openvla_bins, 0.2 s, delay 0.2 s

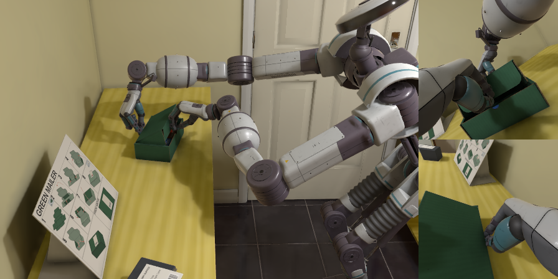R -292 -39 2034, 34 87 35, -66 49 -57, 0, tips 17 53 150, 27 66 156, 9 55 83. L -137 -57 1994, -57 64 53, 80 58 16, 0, tips 22 -50 152, 31 -65 155, 6 -60 152. Base. Camera 1902, -1 -85 -52

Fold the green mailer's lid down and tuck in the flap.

128 128 128 128 128 128 0 128 131 126 128 125 126 128 128 126 130 132 130 128 128 128 0 128 128 128 128 128 128 128 128 128 128 128 128
